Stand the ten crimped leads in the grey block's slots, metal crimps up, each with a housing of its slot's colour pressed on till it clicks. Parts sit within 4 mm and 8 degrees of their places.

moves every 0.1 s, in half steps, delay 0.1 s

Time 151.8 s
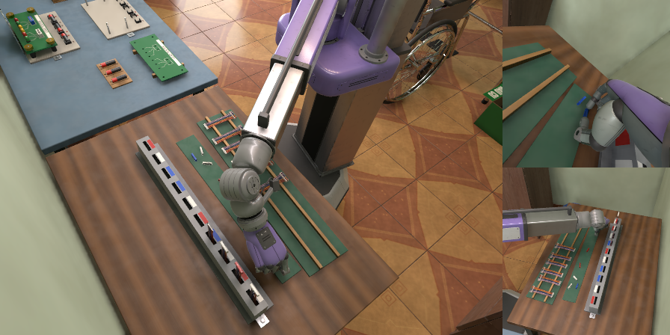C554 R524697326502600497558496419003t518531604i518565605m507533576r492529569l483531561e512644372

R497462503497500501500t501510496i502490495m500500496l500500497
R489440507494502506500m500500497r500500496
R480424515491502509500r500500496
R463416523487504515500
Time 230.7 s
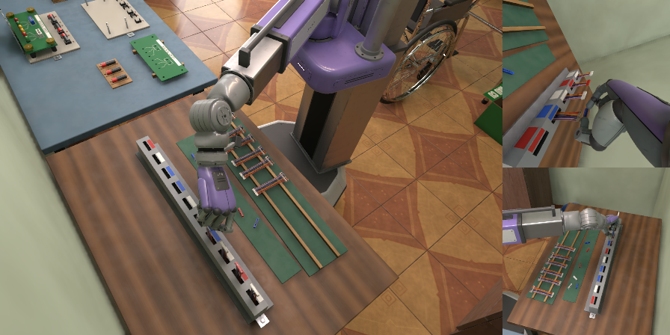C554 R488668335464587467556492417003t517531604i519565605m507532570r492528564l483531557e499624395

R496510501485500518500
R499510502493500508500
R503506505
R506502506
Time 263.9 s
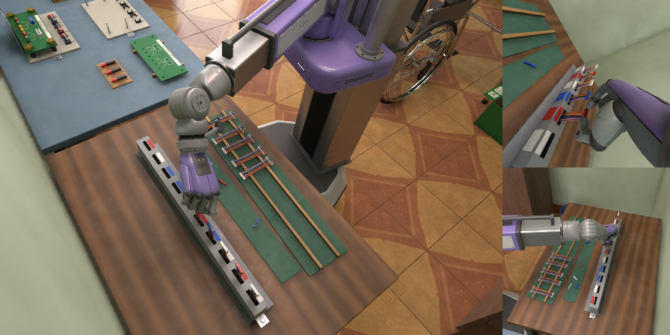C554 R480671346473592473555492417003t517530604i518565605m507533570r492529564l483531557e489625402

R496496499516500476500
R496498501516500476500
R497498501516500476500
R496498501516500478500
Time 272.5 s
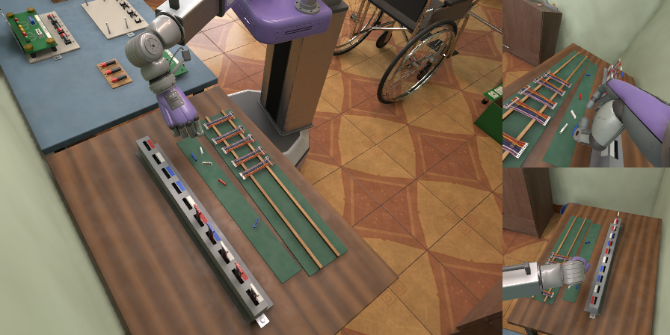C554 R476673404519598510553498415006t518530604i518565605m506537587r492531578l482533570e459625444

R604544491508500488500
R592542491508500488500
R580542493508498488500
R564536492508498488500
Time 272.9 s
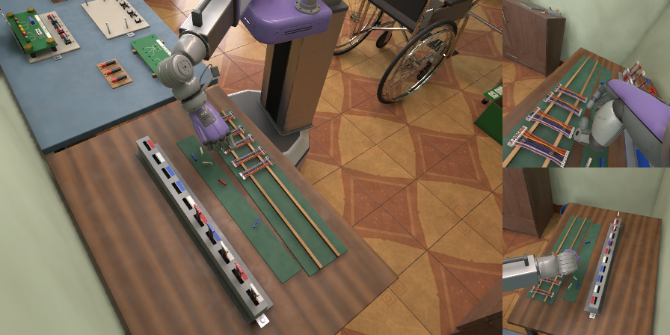C554 R496682402526595516554499416006t518530604i518565605m506537587r492531578l482533570e474633440

R552536494508498490500
R535530495508500490500
R522528499507500492500
R509516499504500493500
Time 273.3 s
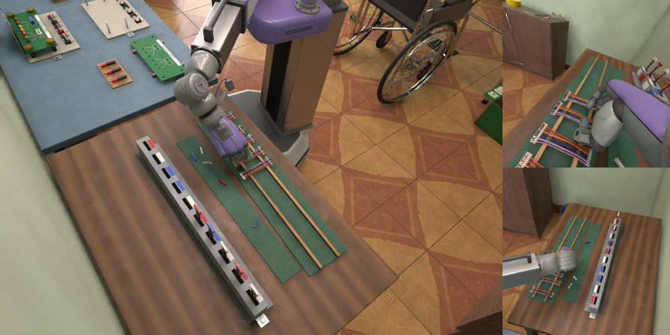C554 R507689401532592521555500416006t518530604i518565605m506537587r492531578l482533570e480641436

R504506501
hold
hold
hold
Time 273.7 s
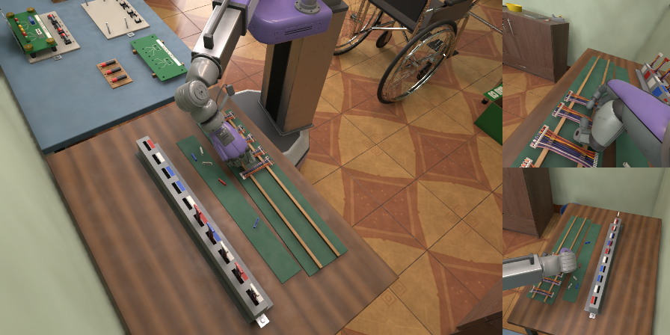C554 R509691401535591523555500416006t518530604i518565605m506537587r492531578l482533570e480643435

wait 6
R497508503
R496520505
R497524503
R497520501
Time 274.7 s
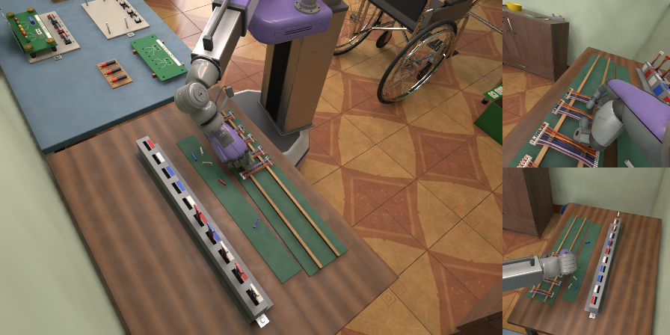C554 R508694401535591523555500416006t518530604i518565605m506537587r492531578l482533570e480645435

R499512502
R499506502
hold
Rt500502500i500498499
Rt499505500i500495499
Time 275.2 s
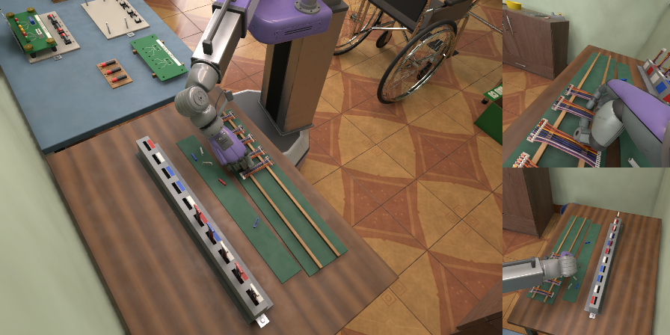C554 R508696401535591523555500416006t518530604i518565605m506537587r492531578l482533570e479648435

hold
Ri501496499
Rt500499499i500499499m500499499r500500499l501500500
Rm500499497r500499497l501499498
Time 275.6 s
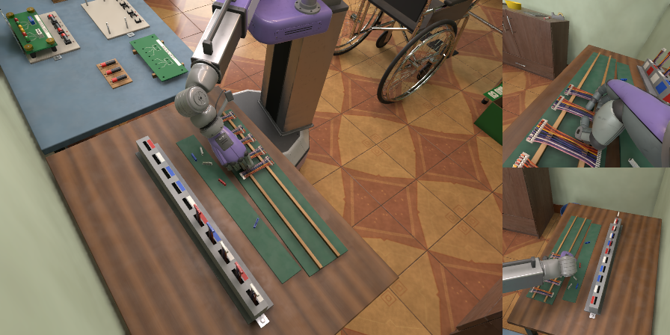C554 R508696401535591523555500416001t517533604i518562604m506537587r492531578l482533570e479648435

Rt501501499i500499500m500498496r500499496
Ri500499500l501499498
Rt500501500m500499498r500500497l501500498
Rm500500498
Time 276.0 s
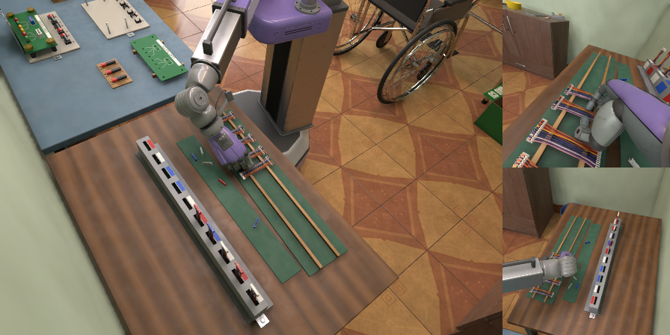C554 R508696401535591523555500416001t518533604i519561604m506535584r492530576l482532568e479648435

Rr500500498
Ri500498499
R499492502
R499482502
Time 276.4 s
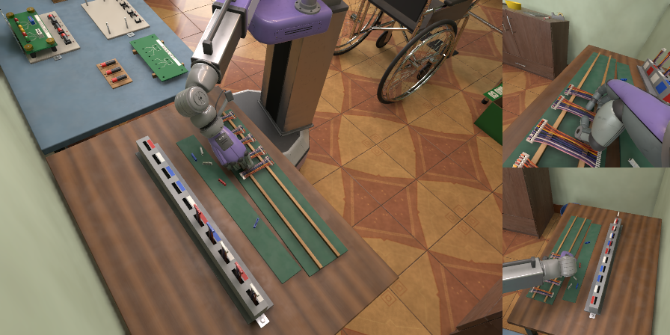C554 R508696401535591523555500416000t518533604i518561604m507535581r492530574l483532566e479648435

R498466499496498505500
R497450495490498516500
R497440491483498526500
R494438487478498533500
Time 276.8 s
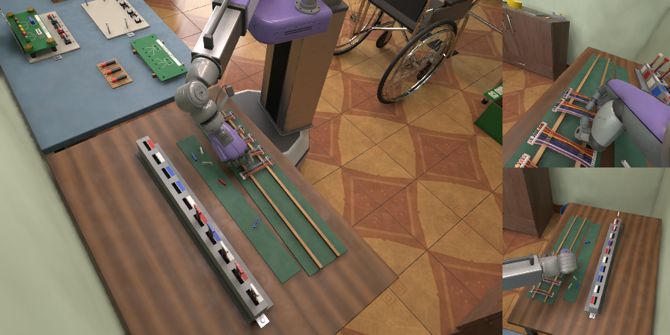C554 R508691400531593521556500417000t518533604i518561604m507535581r492530574l483532566e480642435

R487440481476496534500
R483444475476496534500
R481448468476496534500
R478454465478496535500
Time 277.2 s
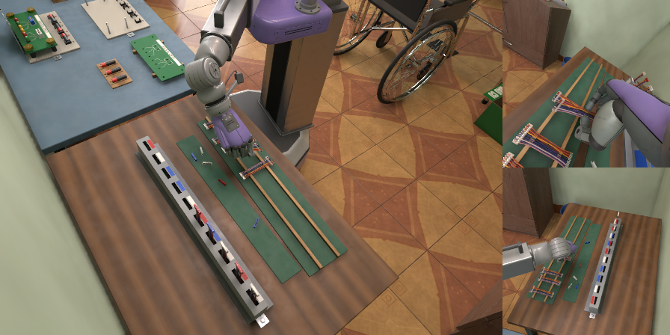C554 R505680396510599507557500418000t518533604i518561604m507535581r492530574l483532566e487629438

R475458462476498534500
R471462461476498534500
R470466458476496534500
R467472455476496534500
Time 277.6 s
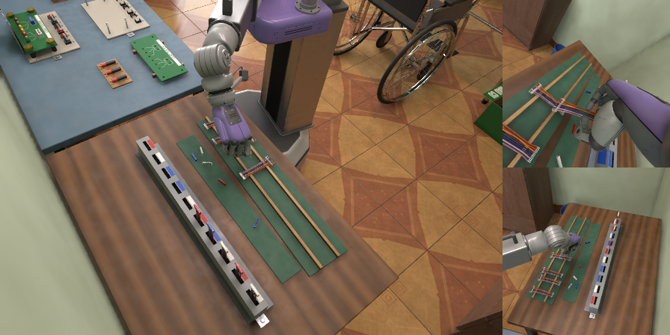C554 R499672388487599492559501419000t518533604i518561604m507535581r492530574l483532566e491622437

R465476453474496533500
R463480452474498533500
R463484452474498533500
R461488453474498533500
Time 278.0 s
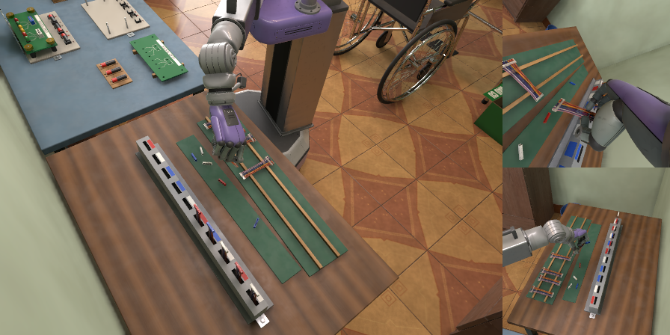C554 R492667378466591476560502420000t518533604i518561604m507535581r492530574l483532566e494620435

R461492453474496533500
R460496455474496533500
R460502457474496533500
R459508459472498533500
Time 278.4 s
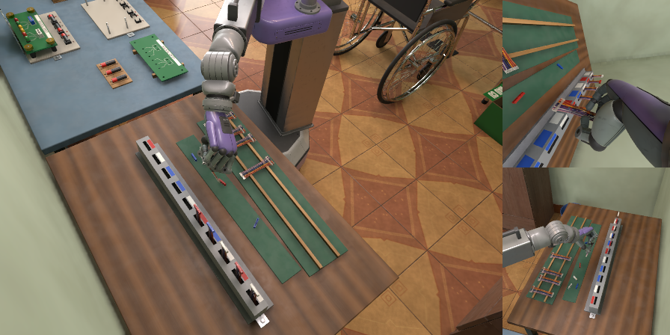C554 R485665369451579463561502421000t518533604i518561604m507535581r492530574l483532566e494623433

R460510463473498531500
R463514466475498532500
R467514474478498528500
R475514481480498523500
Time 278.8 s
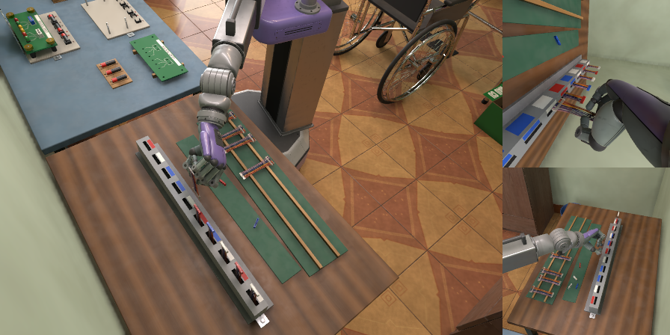C554 R475666360435556449563502422000t518533604i519561604m507535581r492530574l483532566e493632431

R482508490487498515500
hold
R497500501
R499500502
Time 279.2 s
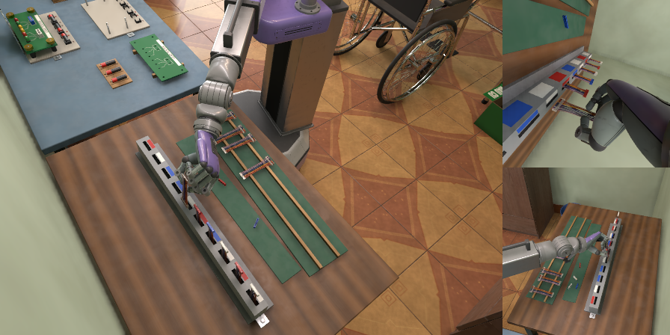C554 R472668356430544444563501423000t518533604i519561604m507535581r492530574l483532566e492639430

hold
hold
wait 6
R499500502509502491500
R499502502518502483500
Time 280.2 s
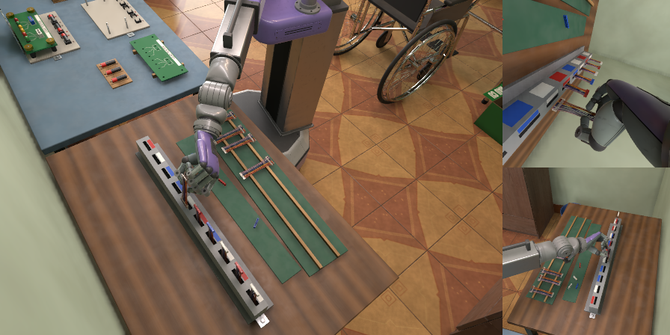C554 R472668356430544444563501423000t518533604i518561604m507535581r492530574l483532566e492639430

R500506500516502484500
R499510502
R499512502
R499508502
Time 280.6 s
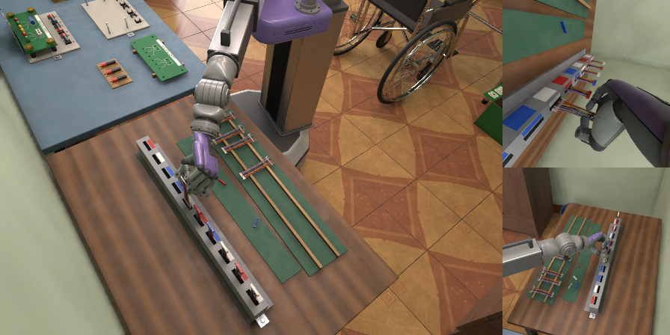C554 R472670357434554449563503422000t518533604i518561604m507535581r492530574l483532566e491636427

hold
hold
hold
R499508502
